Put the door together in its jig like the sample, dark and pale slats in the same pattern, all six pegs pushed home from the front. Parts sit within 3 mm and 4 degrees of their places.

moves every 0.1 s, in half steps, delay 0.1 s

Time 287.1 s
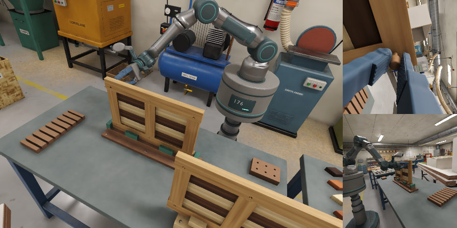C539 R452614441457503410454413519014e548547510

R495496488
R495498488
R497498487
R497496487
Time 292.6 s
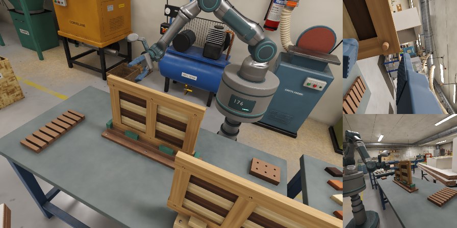C539 R465608467457496410456413524060e553537524

done
